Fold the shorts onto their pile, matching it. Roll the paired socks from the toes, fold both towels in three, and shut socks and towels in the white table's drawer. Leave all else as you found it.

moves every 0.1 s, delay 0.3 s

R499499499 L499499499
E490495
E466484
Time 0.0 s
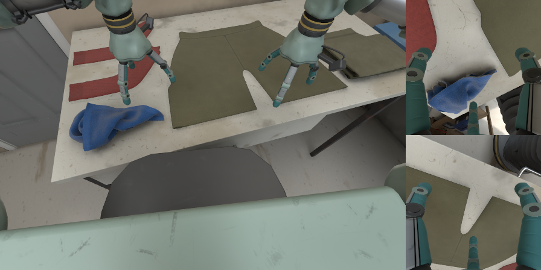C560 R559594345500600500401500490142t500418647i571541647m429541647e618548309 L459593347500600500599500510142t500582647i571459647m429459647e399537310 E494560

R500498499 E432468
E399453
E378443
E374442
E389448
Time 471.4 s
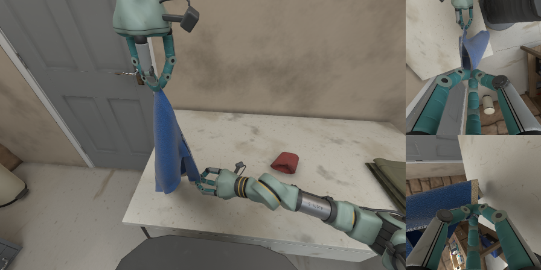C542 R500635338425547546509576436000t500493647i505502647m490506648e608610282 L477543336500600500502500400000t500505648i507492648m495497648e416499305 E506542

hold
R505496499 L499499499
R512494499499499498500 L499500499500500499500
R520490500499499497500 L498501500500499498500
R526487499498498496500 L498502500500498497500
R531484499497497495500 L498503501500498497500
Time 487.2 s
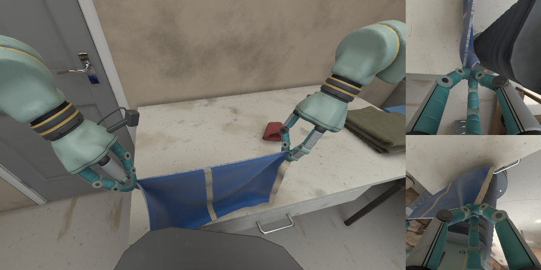C542 R553582323466593483565510424000t500494647i505502647m490507648e624538286 L463582303538592492572465441000t500504647i508492649m495496648e373540292 E506542

R495525523498505497500 L494525523495495501500
R494526525498505497500 L494526524495495500500
R494527526498505497500 L493527526496494500500
R493528526498506497500 L493528527496494500500
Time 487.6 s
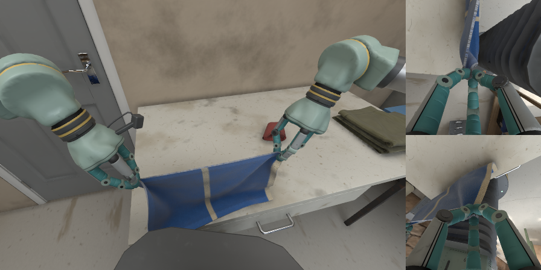C542 R552590329467593482561506421000t500494647i505502647m490507648e621541291 L461590309538592489575462446000t500504647i508492649m495496648e373544293 E506542

R493528527498506497500 L493528527496494501500e504509508
R493527527499506497500 L493528527495494501500
R494527527498506498500 L493527527495494501500
R494526526498506498500 L493526527495494501500
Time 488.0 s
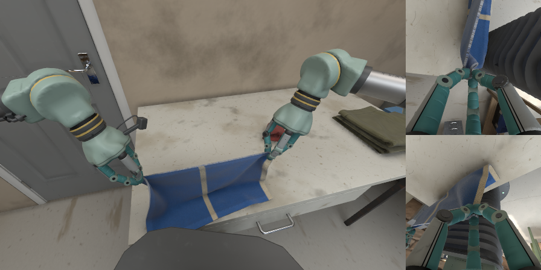C542 R550598338469593481556502417000t500494647i505502647m491507648e615545297 L459598317539591487578460453000t500504647i508492649m495496648e373548295 E506542

R494526527499506497500 L493526527495494501500
R494526527499506497500 L493526527495494501500
R494527528500507497500 L493527529495493501500
R493528530499507497500 L493528530494493501500
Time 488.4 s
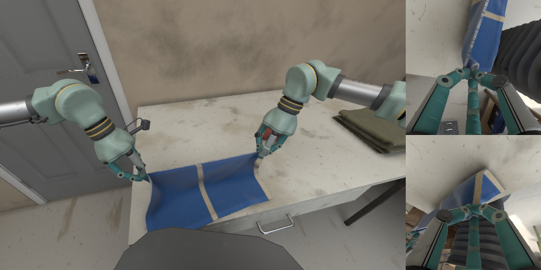C542 R548607346471594481551499414000t500494647i505502647m491507648e609549303 L457607326539591484581458460000t500504647i508492649m495496648e375551297 E506542

R493529530499507497500 L493529531494493502500
R493529531499507497500 L493529531493493502500
R493528530499508496500 L493528531494493502500
R493526529500507496500 L493527529494493502500
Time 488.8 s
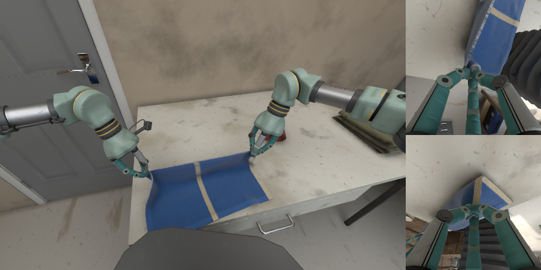C542 R546615354472594482546496411000t500494647i505502647m491507648e603552307 L456615334539590481584456467000t500504647i509493649m495496648e378554300 E506542

R494524526500507497500 L494524527495493501500
R495521523500506498500 L494521523495494501500
R496517518500505498500 L495516519496495501500
R497512514500504498500 L497512514497496501500
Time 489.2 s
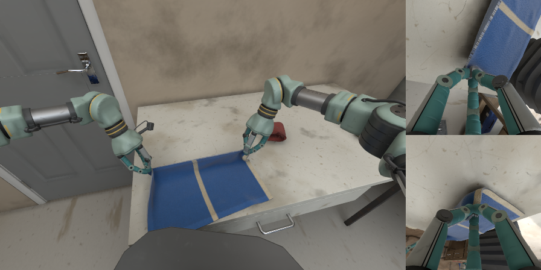C542 R544624364474595482538493408000t500494647i505502647m491507648e592557313 L453624343539589477587456477000t500504647i509493649m495496648e383557306 E506542

R498507508 L498507509
hold
hold
hold
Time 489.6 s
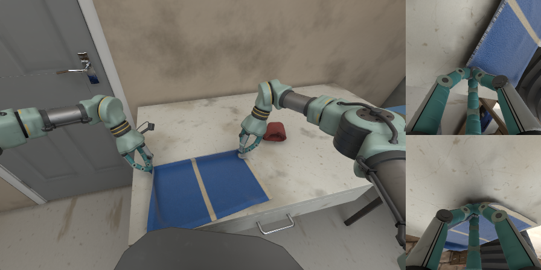C542 R542631371476595483533491406000t500494647i505502647m491507648e582562316 L452630350540588475588455484000t500505647i509493649m495496648e387561310 E506542

hold
hold
R501500500501500500500 L500499501
R501500501501501499500 L500499503
R501502503502501499500 L500500505499499501500
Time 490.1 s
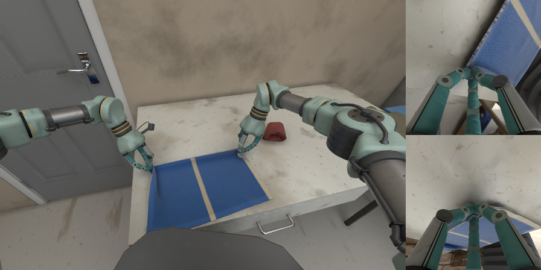C542 R542631372476596483532491406000t500494647i505502647m491507648e581562317 L452631351540588475588456485000t500505647i509493649m495496648e388561310 E506542

R501502504502502498500 L499500507
R500503505503502498500 L499500508499498501500
R500504506503502498500 L499500509
R500504506503502498500 L499500509499498501500
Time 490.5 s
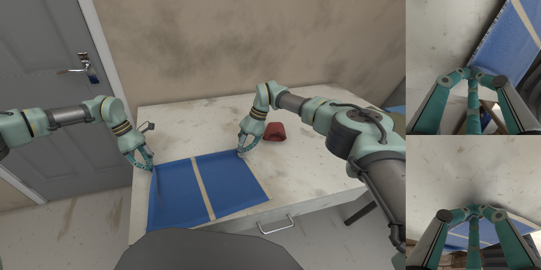C542 R542632373477596485531492405000t500494647i505502647m491507648e580563317 L451632353540588475589456486000t500505647i509493649m495496648e389561311 E506542

R500504506503502498500 L499500510
R501504506503502498500 L499501509499498501500
R501503505503502498500 L499500509
R501503504503502498500 L499500507500498501500
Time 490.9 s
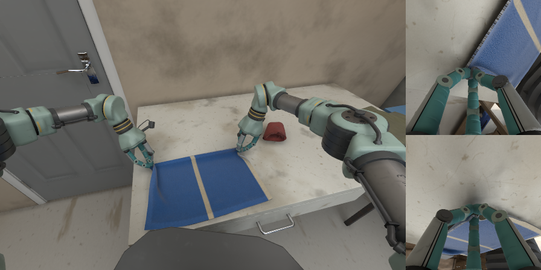C542 R542634376479597488529494404000t500494647i505502647m491507648e579563317 L451632356540588475589456488000t500505647i509493649m495496648e391562313 E506542

L500499505
R500501501
R501499500501501500500 L500499501
R501499499
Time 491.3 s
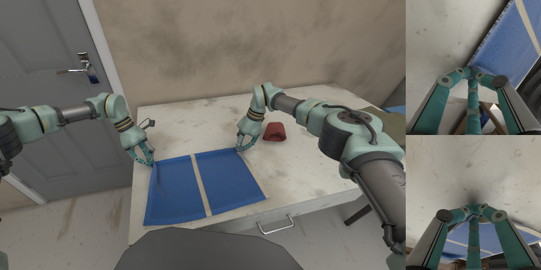C542 R542635378480598491527496404000t500494647i505502647m491507648e578564317 L451633359540588475589457489000t500505647i509493649m495496648e392562314 E506542

hold
hold
hold
Rt500524483i471484473m531480473
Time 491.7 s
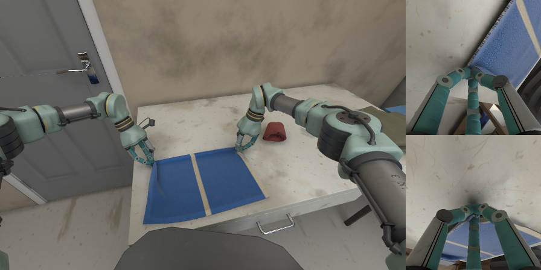C542 R542635378481598492526497404000t500494647i505502647m491507648e577564317 L450633359540588475590457490000t500505647i509493649m495496649e393562314 E506542

Rt500506493i490495489m513491488
Rt500484499i513508498m491504497
Rt500478500i521514500m483509499
Rt500479501i524517502m480510501
R500498498t500487501i515510502m487507502
Ri505503501m495502501
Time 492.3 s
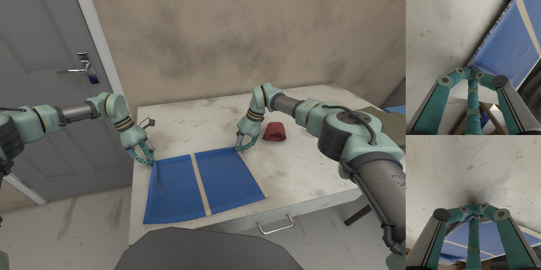C542 R542635378481598492526497403009t500486645i509504644m488508645e578564317 L450633359540588475590457490000t500504647i509493649m495496649e393562314 E506542

Rt500498500
Rm501500500
hold
R501498499
